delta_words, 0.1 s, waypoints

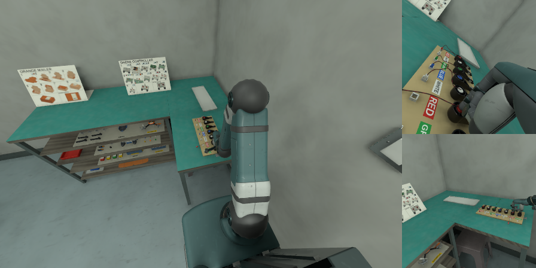R 87 706 555, -9 93 35, 2 -35 94, 0, tips 21 44 80, 17 48 125, 6 44 74. Base. Head -14 49. Camera 747, 0 75 66, 100 0 0

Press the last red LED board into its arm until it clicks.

R down 16 tipnear 1t501500501i500499499m499500501 B500500501 E498500
